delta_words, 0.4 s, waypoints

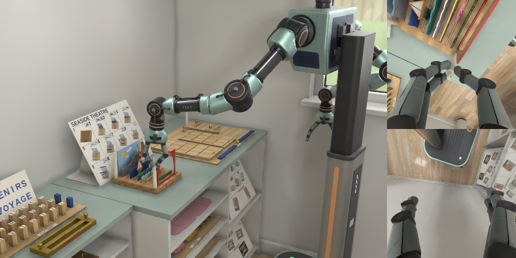R 649 812 2236, 0 100 0, -96 0 29, 126, tips 0 -75 146, 12 74 147, -12 74 147. L -154 745 1768, -8 100 1, 100 8 -6, 3, tips 0 12 145, 12 -9 146, -12 -6 146. Base. Camera 882, 0 32 95, 100 0 0

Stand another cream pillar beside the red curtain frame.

R right 0t500500500i500500500m500500500 L down 1 tipaway 0 open 7t500504500i500496500m500496500 B500500500
